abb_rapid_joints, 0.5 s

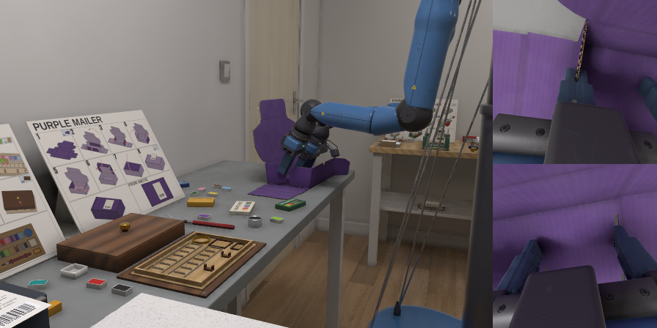R joints -26 4 84 -14 -67 34, 512 -55 19, 42 -3 -90, -8 -100 0, 94. L joints -14 0 95 -4 -70 10, 521 117 58, 44 -4 -90, -9 -100 0, 3. Torso joints 762. Base. Camera 21 1516 361, 41 -89 -19, -91 -41 0
T_ROB_R: MoveAbsJ [-26.3,4.4,83.7,-13.6,-67.0,33.9], vmax, fine, tool0;
T_ROB_R: g_MoveTo 94.0;
T_ROB_L: MoveAbsJ [-14.5,0.3,95.1,-4.3,-69.8,9.8], vmax, fine, tool0;
T_ROB_L: g_MoveTo 2.9;
Set_torso [761.8];
Set_base [0.0,0.0,0.0];

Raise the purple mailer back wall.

T_ROB_R: MoveAbsJ [-26.1,5.3,80.1,-13.6,-65.3,35.2], vmax, fine, tool0;
T_ROB_L: MoveAbsJ [-14.3,0.3,93.6,-3.8,-69.4,9.1], vmax, fine, tool0;
T_ROB_L: g_MoveTo 4.0;
Set_torso [760.2];
Set_base [0.1,0.0,0.0];
